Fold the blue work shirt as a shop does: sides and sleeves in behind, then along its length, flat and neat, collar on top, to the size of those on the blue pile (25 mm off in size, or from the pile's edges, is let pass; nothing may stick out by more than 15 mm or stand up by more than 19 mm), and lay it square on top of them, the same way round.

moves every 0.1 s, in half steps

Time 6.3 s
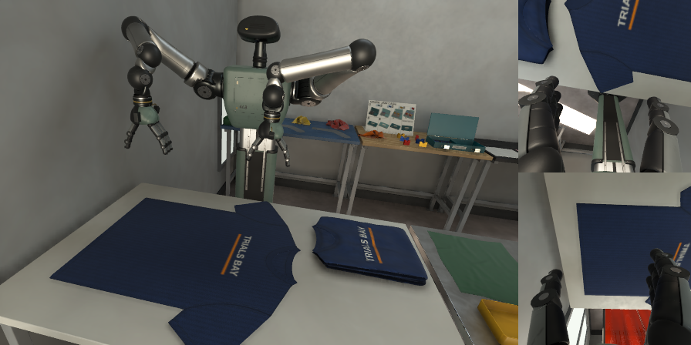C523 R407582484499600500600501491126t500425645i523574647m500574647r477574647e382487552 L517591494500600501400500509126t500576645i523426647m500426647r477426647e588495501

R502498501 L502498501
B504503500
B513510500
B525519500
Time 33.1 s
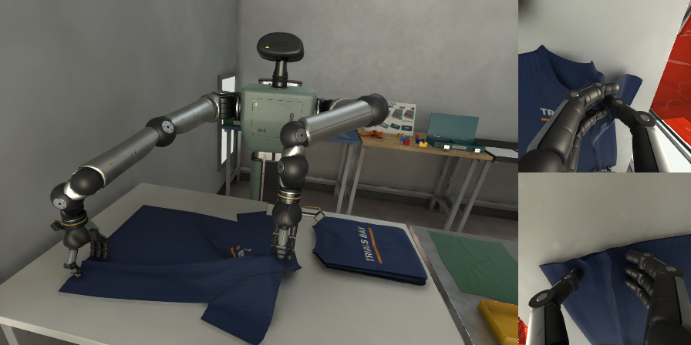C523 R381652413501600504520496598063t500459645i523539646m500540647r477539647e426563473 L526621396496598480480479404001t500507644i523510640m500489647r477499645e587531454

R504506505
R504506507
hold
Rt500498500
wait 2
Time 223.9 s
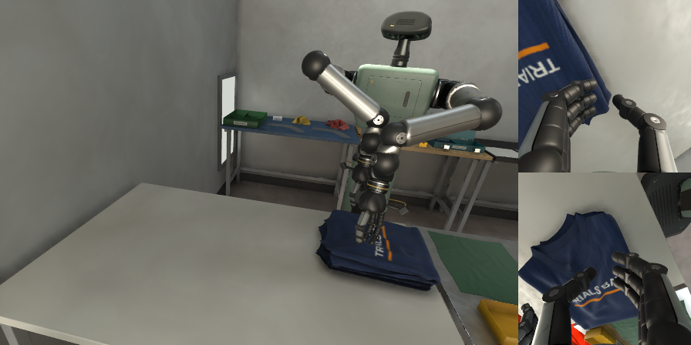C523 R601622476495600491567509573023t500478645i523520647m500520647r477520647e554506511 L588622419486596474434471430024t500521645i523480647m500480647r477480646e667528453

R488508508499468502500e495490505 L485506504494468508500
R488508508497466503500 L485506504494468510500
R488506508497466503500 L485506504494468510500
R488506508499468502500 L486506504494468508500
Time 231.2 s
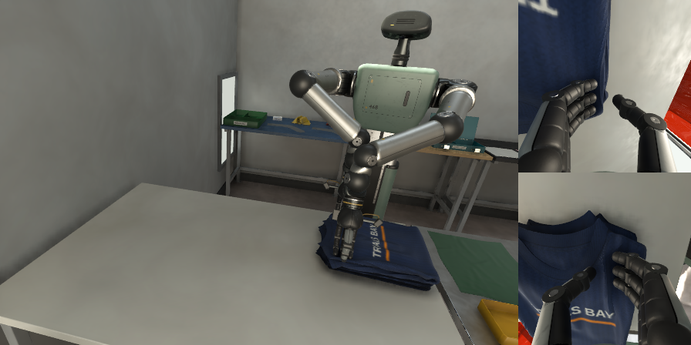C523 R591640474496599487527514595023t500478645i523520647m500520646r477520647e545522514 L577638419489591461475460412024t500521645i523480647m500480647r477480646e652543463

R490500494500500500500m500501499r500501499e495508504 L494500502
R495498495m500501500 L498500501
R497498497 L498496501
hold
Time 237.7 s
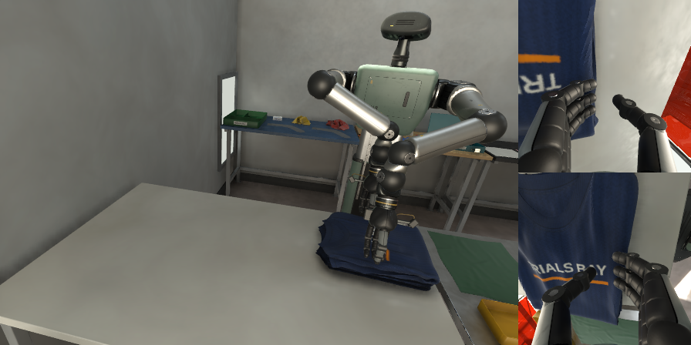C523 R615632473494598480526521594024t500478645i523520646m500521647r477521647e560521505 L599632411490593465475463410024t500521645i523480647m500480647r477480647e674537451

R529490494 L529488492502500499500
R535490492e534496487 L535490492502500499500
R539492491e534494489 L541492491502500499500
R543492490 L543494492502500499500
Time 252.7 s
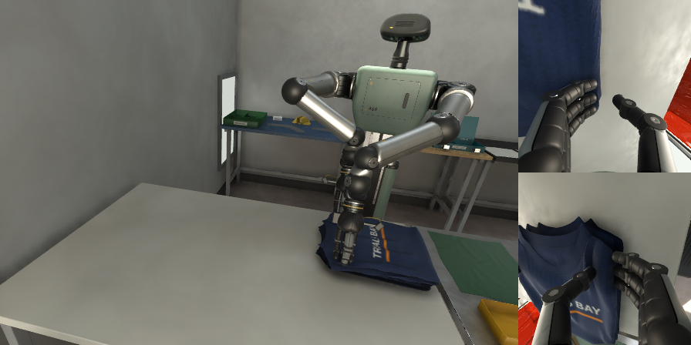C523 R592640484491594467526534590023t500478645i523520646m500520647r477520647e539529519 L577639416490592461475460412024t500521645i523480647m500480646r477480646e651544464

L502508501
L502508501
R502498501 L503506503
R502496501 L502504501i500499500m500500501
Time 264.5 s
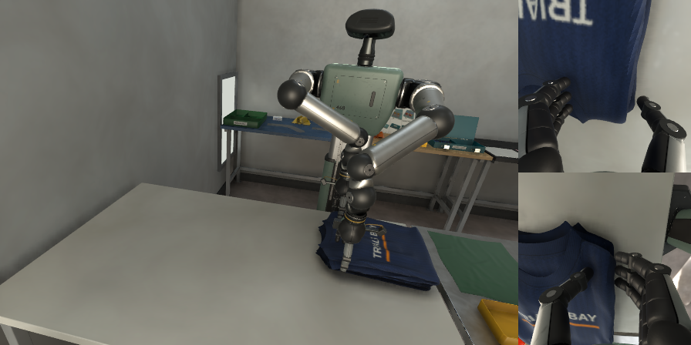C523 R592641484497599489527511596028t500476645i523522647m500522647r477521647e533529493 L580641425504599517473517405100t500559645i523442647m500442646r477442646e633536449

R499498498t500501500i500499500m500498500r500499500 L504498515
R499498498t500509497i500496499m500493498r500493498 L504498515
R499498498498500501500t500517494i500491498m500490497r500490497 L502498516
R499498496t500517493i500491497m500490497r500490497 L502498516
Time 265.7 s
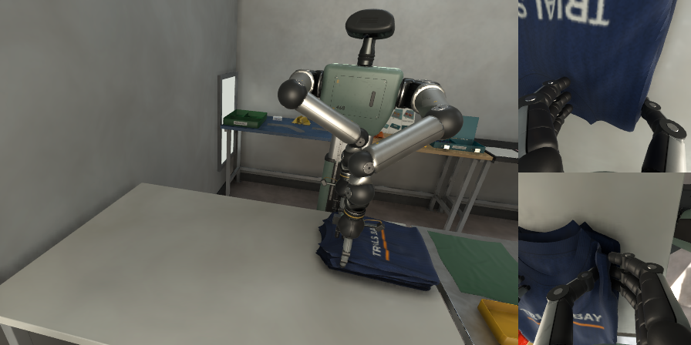C523 R591641482496599487527514595010t500486644i523514646m500513646r477512646e533529492 L581641430504599517473517405100t500560645i523442647m500442646r477442646e638535447

hold
Ri500501501
R499500504t500495501i500504501m500504501r500504501
Rt500488501i500511501m500512501r500512501 L500498500
R502500506t500484500i500515500m500516500r500517500 L499498496
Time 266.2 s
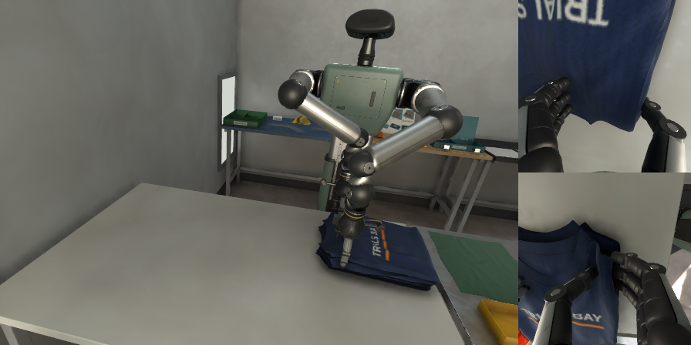C523 R591641482496599486527514595023t500479645i523521647m500520647r477520647e534529492 L581641430504599517473517405100t500560645i523442647m500442646r477442646e638535447

R502498508502500499500t500486500i500513500m500514500r500514500 L498498494
R501498510 L498498492
R501498510 L497496490
R503500510 L497496490
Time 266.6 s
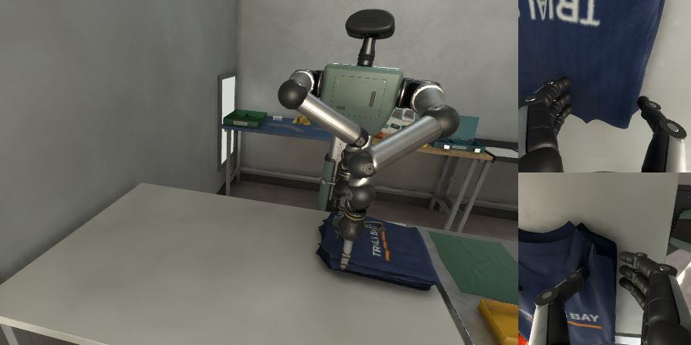C523 R591641484496599487527513595045t500468645i523531647m500531647r477530647e533529492 L581641427504598517473517405100t500560645i523442647m500442646r477442646e636536448

R502500508 L499496490
R502498508502500499500 L499494490
R502496508 L500488492
R502492506 L502482493
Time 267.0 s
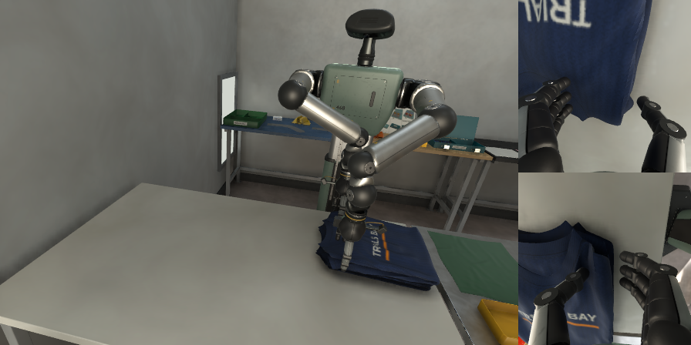C523 R592641485497599488527512596045t500467645i523531647m500531647r477530647e534529492 L580640425504599517473517405100t500560645i523442647m500442646r477442646e634535449

R501486504 L504476493
R503478503 L504472493
R505472505 L504472493
R506472507 L506472492
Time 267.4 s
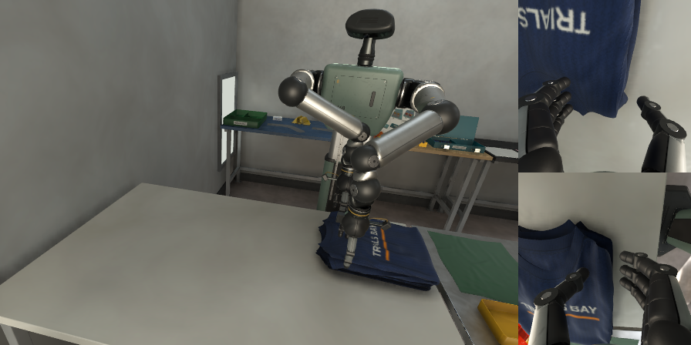C523 R593636485497599488527512596045t500467645i523531647m500531647r477530647e534527492 L581634422504599517473517405100t500560645i523442647m500442646r477442646e635532448

R506472507 L508470490
R506472507 L508472492
R504476507 L507476494e494482500
R504484505 L505484496e490482501
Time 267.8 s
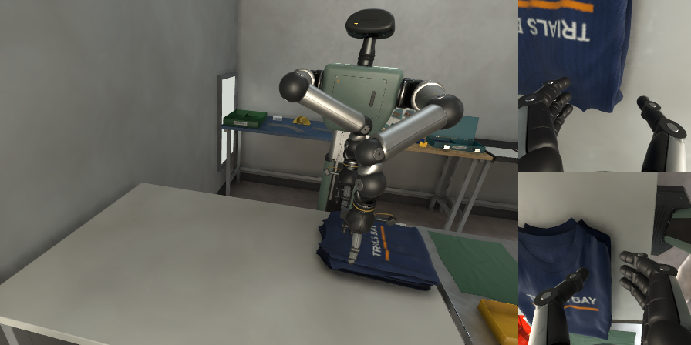C523 R594631486497599488527512596045t500467645i523531647m500531647r477530647e534523492 L583629420504599517473517405100t500560645i523442647m500442646r477442646e636528448

R503490503 L502488499e490486503
R501494504 Le492494502
hold
hold
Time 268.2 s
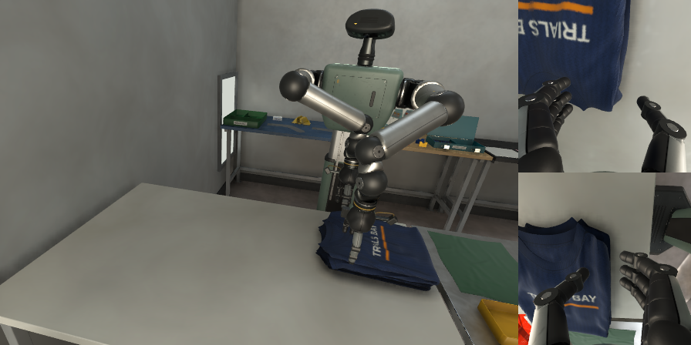C523 R594630486497599488527512596045t500467645i523531647m500531647r477530647e534522492 L583628420504599517473517405100t500560645i523442647m500442646r477442646e636526448

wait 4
R499500502
hold
hold
hold
R502498501 L507498502
R504498501 L513498503502500499500
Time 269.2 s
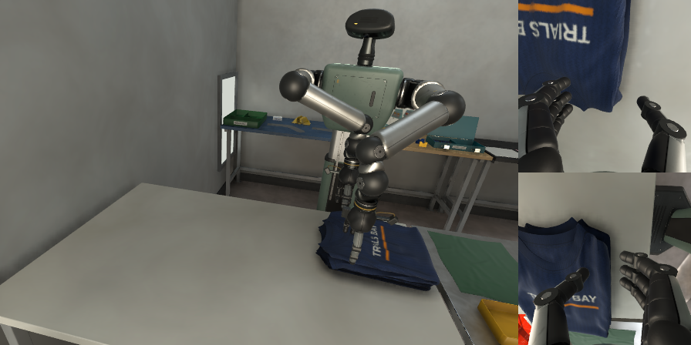C523 R594630486497599488527512596045t500467645i523531647m500531647r477530647e534522492 L584628420504598517473517405100t500560645i523442647m500442646r477442646e636525448

R508498500 L523500502504500499500
R510498499 L534502501504500499500
R514498496 L541506499504500499500
R515498496 L545508498506500498500
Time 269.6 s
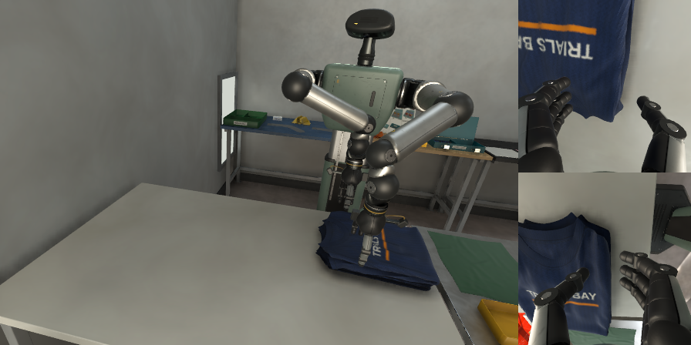C523 R597630485497599488527512596045t500467645i523531647m500531647r477530647e536522492 L591629419505598520474521406100t500560645i523442647m500442646r477442646e641526446

R517498495 L546510502508500498500
R517498495 L546512500508500498500
R518498497 L539512500508500498500
R516496498 L535514499505500496500
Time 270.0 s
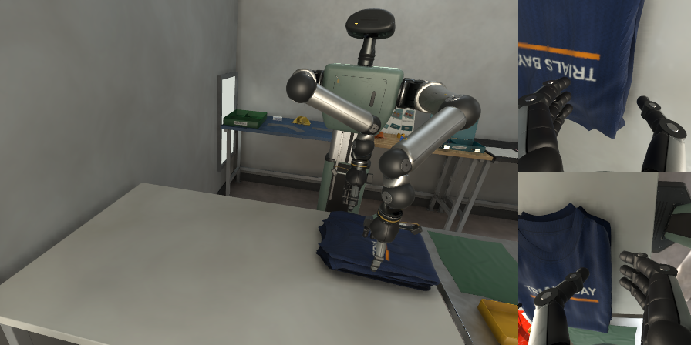C523 R601630484497599488527512596045t500467645i523531647m500531647r477530647e540523491 L601632418507596526474527407100t500560645i523442647m500442646r477442646e645527445

R515496496 L533520499
R517498495 L532524502
R517498495 L527526501
R515498496 L521522501
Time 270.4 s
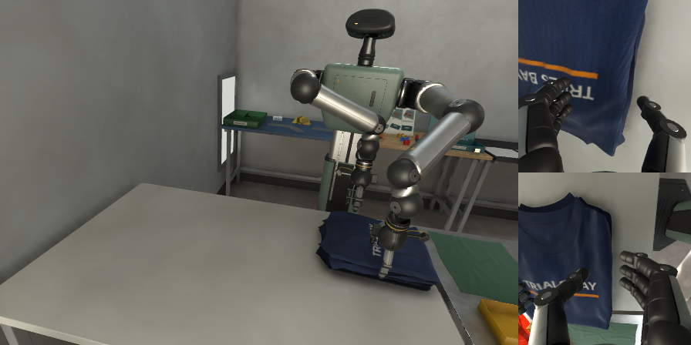C523 R605629482497599488527512596045t500467645i523531647m500531647r477530647e543523490 L607638418508596526474527407100t500560645i523442647m500442646r477442646e649530444

R512498499e512496499 L510514508
R510498499 L501506512500500500500
R506498500 L496502518
R504498501 L493500521
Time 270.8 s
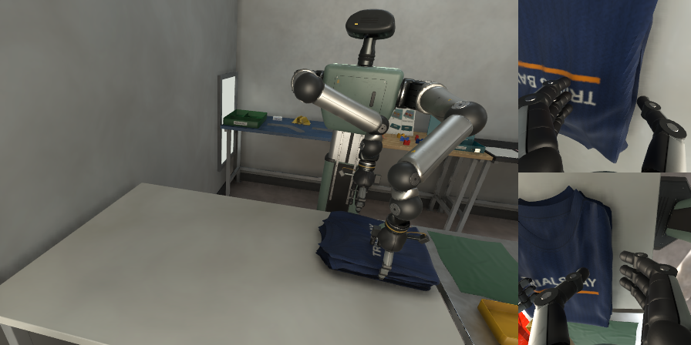C523 R607629481497599488527512596045t500467645i523531647m500531647r477530647e546523490 L608640420508596526474527407100t500560645i523442647m500442646r477442646e651531444

L491500521
L489500520
L485500514
L478498512
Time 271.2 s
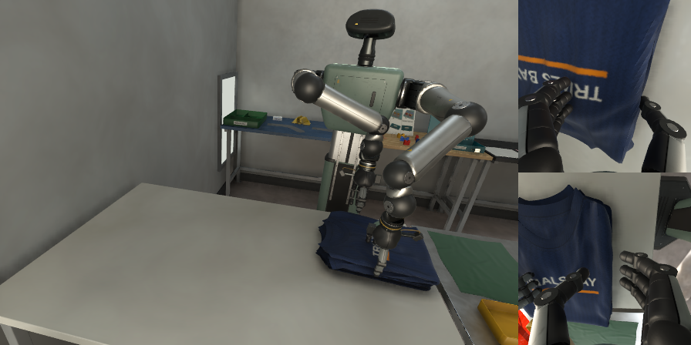C523 R607629481497599488527512596045t500467645i523531647m500531647r477530647e546523490 L605640423508596526474527407100t500560645i523442647m500442646r477442646e651532444

L472498512
L468498513498500501500
L466498513
L462498514
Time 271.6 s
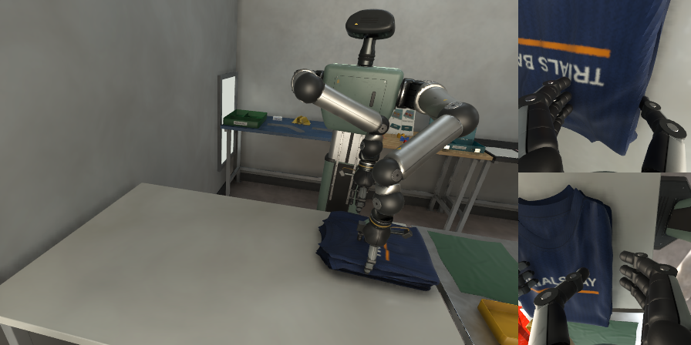C523 R607629481497599488527512596045t500467645i523531647m500531647r477530647e546523490 L598640425507596526474527407100t500560645i523442647m500442646r477442646e646532445

L461500515
L461500515498500501500
L466500513
L468498513498500501500
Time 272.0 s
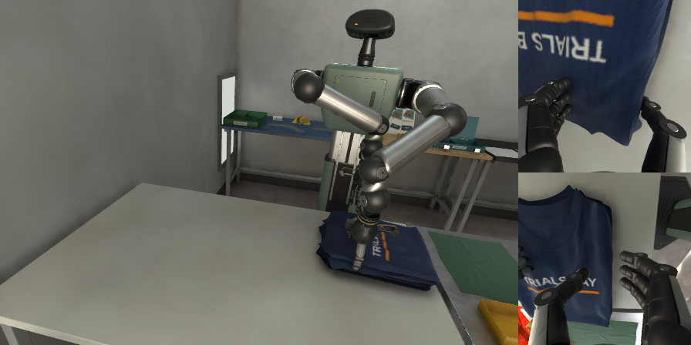C523 R607629481497599488527512596045t500467645i523531647m500531647r477530647e546523490 L590641428507597525474526407100t500560645i523442647m500442646r477442646e640534447

L470498512
L472500512496500501500
L473500514
L475500513496500501500
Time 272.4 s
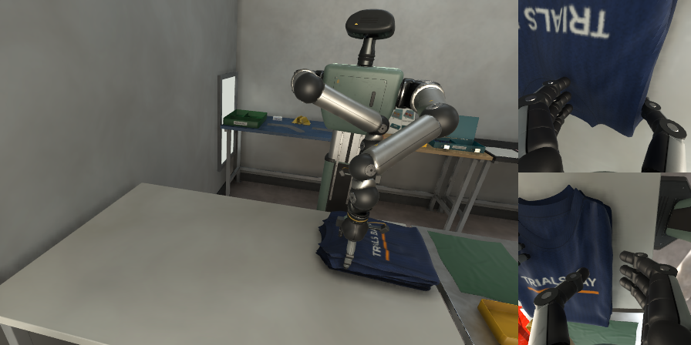C523 R607629481497599488527512596045t500467645i523531647m500531647r477530647e546523490 L584641430507597523474524406100t500560645i523442647m500442646r477442646e635535448

L476500511
L475500513496500501500
L477500513
L477500515498500501500
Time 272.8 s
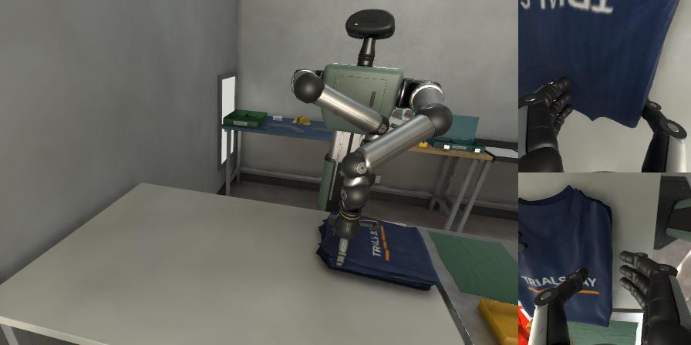C523 R607629481497599488527512596045t500467645i523531647m500531647r477530647e546523490 L578641432506598521474522406100t500560645i523442647m500442646r477442646e632535450

L477500515498500501500
L479502514496500501500t500499499
L479502514
L479500514498502501500
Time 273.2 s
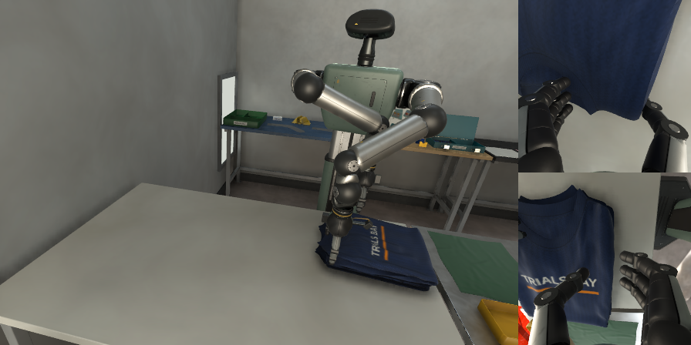C523 R607629481497599488527512596045t500467645i523531647m500531647r477530647e546523490 L573642434506598519474520406100t500560644i523442647m500442646r477442646e629536451

L482500511496500501500
L484500509
L488500508498500501500
L489498507t500500501
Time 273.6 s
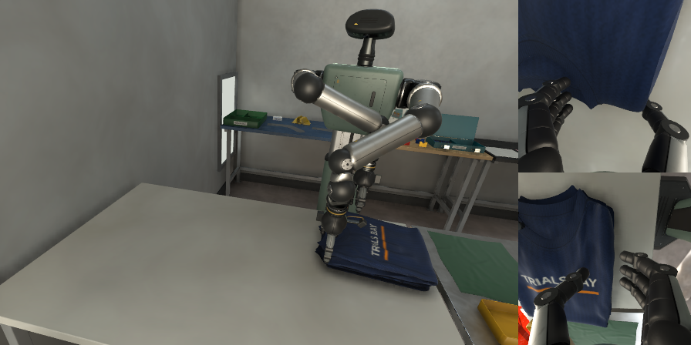C523 R607629481497599488527512596045t500467645i523531647m500531647r477530647e546523490 L570642435505598517474518405100t500560644i523442647m500442646r477442646e626536452

L495498505
L497498505
hold
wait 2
L499498502t500496500i500502499m500504500r500504500
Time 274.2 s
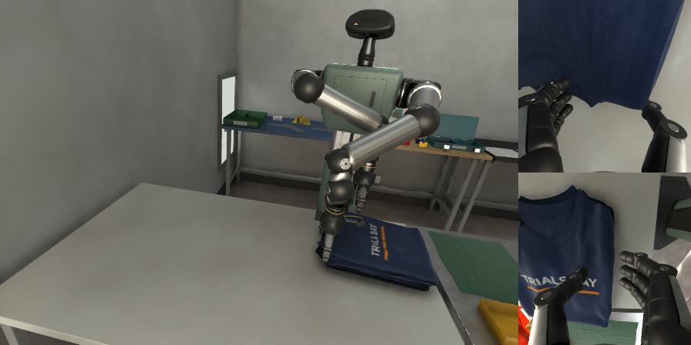C523 R607629481497599488527512596045t500467645i523531647m500531647r477530647e546523490 L569642436505598517474518405100t500560645i523442647m500442646r477442646e625536453

L496498501t500493500i500506499m500508500r500508500
L492498500t500490500i500509500m500510500r500511500
L489498499t500490500i500510500m500511500r500511500
L486498495t500492500i500511500m500511500r500511500
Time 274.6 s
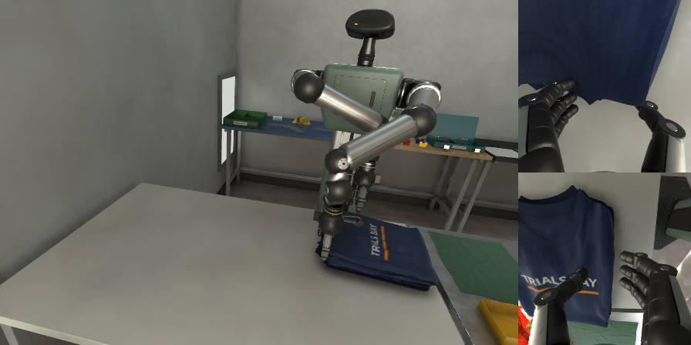C523 R607629481497599488527512596045t500467645i523531647m500531647r477530647e546523490 L567642435505598517473518405082t500551645i523451647m500452646r477453646e623537454

L485498492498500501500t500494500i500511500m500512500r500511500
L485494492t500494500i500511500m500512500r500512500
L489490491498500501500t500493500i500512500m500512500r500512500
L489482489496500501500t500492500i500512500m500512500r500512500
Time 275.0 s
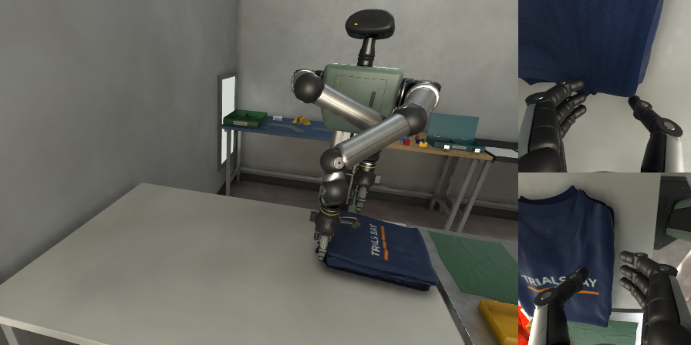C523 R607629481497599488527512596045t500467645i523531647m500531647r477530647e546523490 L564641433505599516473517405061t500545645i523464647m500466646r477466646e618537457

L492474486t500491500i500512500m500512500r500512500
L494470485496500501500t500490500i500512500m500510500r500510500
L494468485496500501500t500489500i500505500m500505500r500504500
L500470484496500501500t500488500i500505500m500504500r500503500
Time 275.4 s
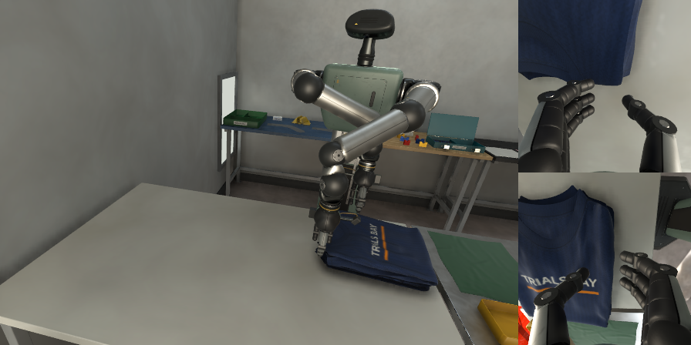C523 R607629481497599488527512596045t500467645i523531647m500531647r477530647e546523490 L562636429504599514473514405039t500534645i523477647m500478646r477478646e616534458

L505472482494500502500t500488500i500503500m500502500r500502500
L514474482492500502500t500497499m500502500r500503500
L518472481492500502500t500490497i500507499m500506499r500507499
L522476482494500502500t500497500i500501500m500500501r500501500
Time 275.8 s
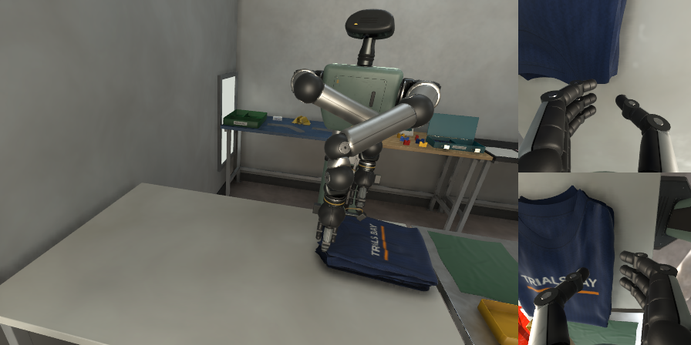C523 R607629481497599488527512596045t500467645i523531647m500531647r477530647e546523490 L564630424503600509473509404026t500525644i523481646m500481646r477481646e621529455

L524480483494500502500t500497500i500501500m500501500r500501500
L522484488494500502500t500491498i500503499m500503499r500503499
L520488490494500502500t500499500i500498500m500498500r500498500
L518492491494500502500t500501501r500497501
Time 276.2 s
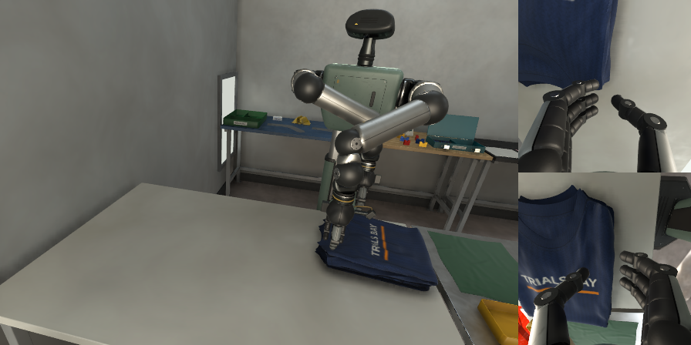C523 R607629481497599488527512596045t500467645i523531647m500531647r477530647e546523490 L568627420501600505473505404018t500519644i523483646m500483646r477484646e628526451

L516492491
L515494494496500501500
L515496496496500501500
L514496498496500501500
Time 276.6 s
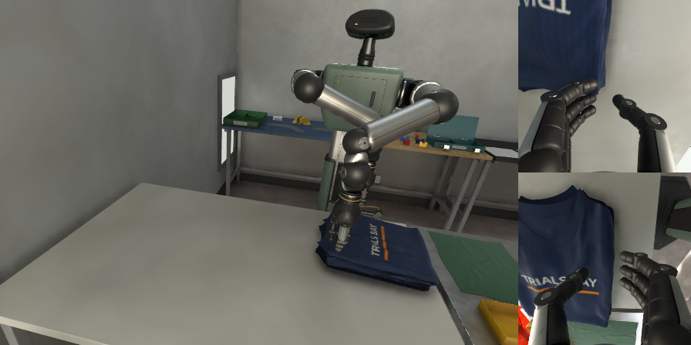C523 R607629481497599488527512596045t500467645i523531647m500531647r477530647e546523490 L572626418500600502473502404024t500521645i523480646m500480647r477480647e633525449

L512496499
L508498500
L505498503498500501500
hold
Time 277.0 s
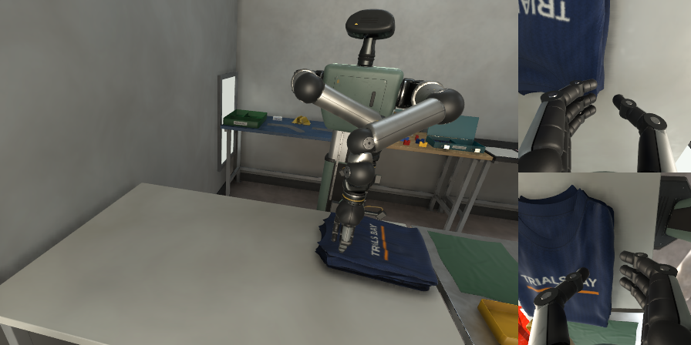C523 R607629481497599488527512596045t500467645i523531647m500531647r477530647e546523490 L574626417500600500473500404024t500522645i523480646m500480647r477480647e635524448

hold
hold
L505500505
L512502507
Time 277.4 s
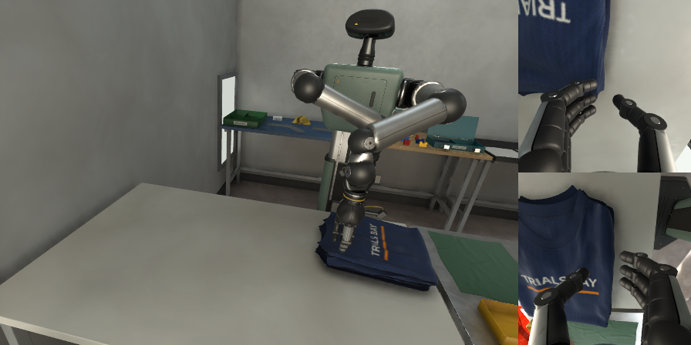C523 R607629481497599488527512596045t500467645i523531647m500531647r477530647e546523490 L575626417500600500473500404024t500522645i523480646m500480647r477480647e636524448

L522502513
L531504516
L540506518e535492492
L546506523e543492490
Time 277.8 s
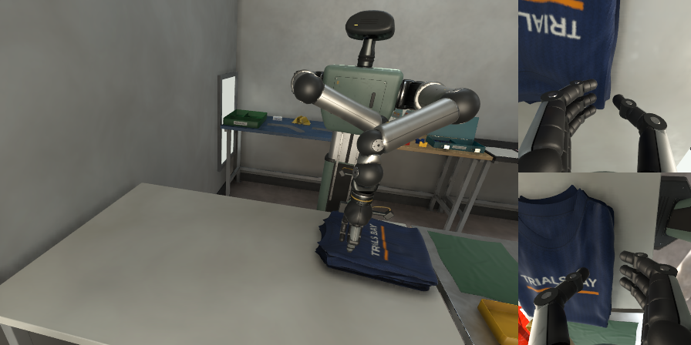C523 R607629481497599488527512596045t500467645i523531647m500531647r477530647e546523490 L582628420500600500473500404024t500522645i523480646m500480647r477480647e644523446

L548506524e543500492
L548506522e544504494
Re500502500 L548512524
L545506521e544504494
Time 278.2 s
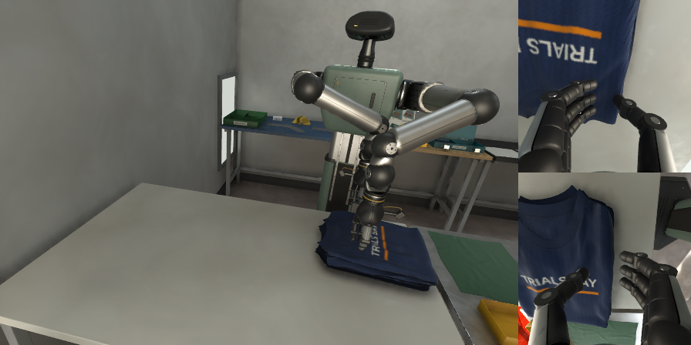C523 R607629481497599488527512596045t500467645i523531647m500531647r477530647e546523490 L592629425499600500473500404024t500522645i523480646m500480647r477480647e655522444

L540504518
L536510519
L524502512
L513500509
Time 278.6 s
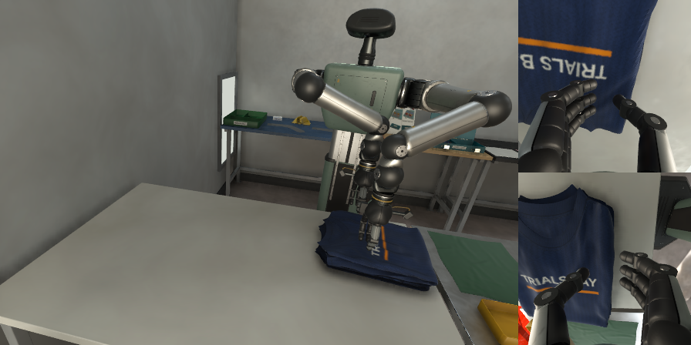C523 R607629481497599488527512596045t500467645i523531647m500531647r477530647e546522490 L599631427499600500473500404024t500522645i523480646m500480647r477480647e663523443

hold
L501498504
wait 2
R496498501t500502500i500498500m500497500r500498500
R494500500t500505500i500495500m500494500r500494500
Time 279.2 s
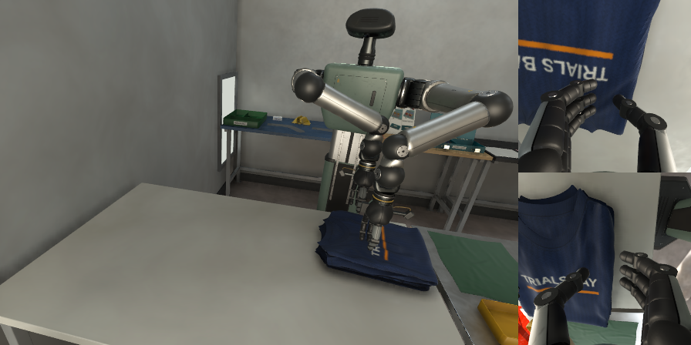C523 R607629481497599488527512596045t500468645i523531647m500531647r477530647e546522490 L600631428500600500473500404024t500522645i523480646m500480647r477480647e664523443

R491502498t500508500i500491500
R486504495t500505500i500495500m500494500r500494500
R484506494t500505500i500495500m500494500r500494500
R483508492t500505500i500496500
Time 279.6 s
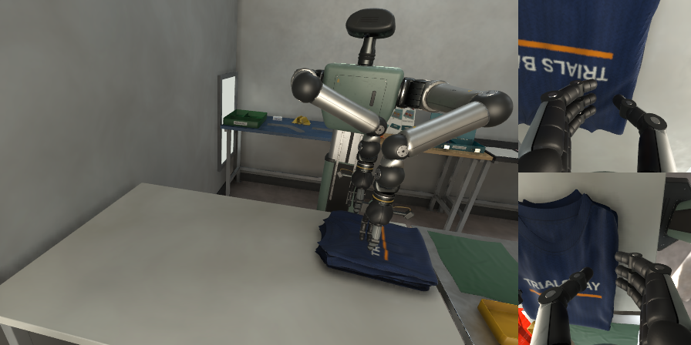C523 R604630480497599488527512596031t500474645i523524647m500523647r477523647e544522490 L600631428500600500473500404024t500522645i523480646m500480647r477480647e664523443

R483510492t500503499i500498499m500498499r500498499
R486512494t500509497i500495498m500495498r500495498
R489512497t500502500i500499500m500499500r500499500
R491512498t500503500i500498500m500497500r500498500
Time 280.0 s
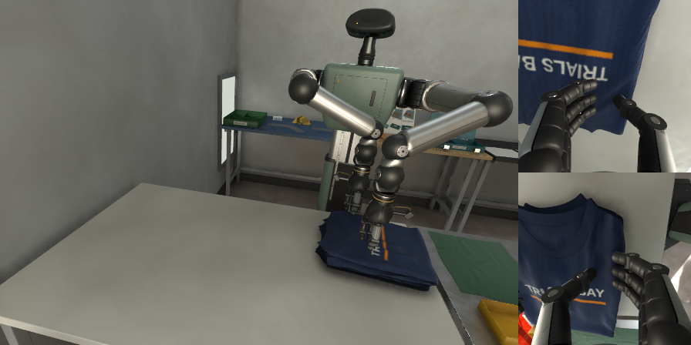C523 R601633478497599488527512596021t500480643i523519646m500519646r477519646e542524491 L600631428500600500473500404024t500522645i523480646m500480647r477480647e664523443

R496514499t500507498i500496499m500496499r500496499
R498518499t500499500i500501500m500501500r500501500
R498518499t500497502i500502501
R496516501t500495502r500503501
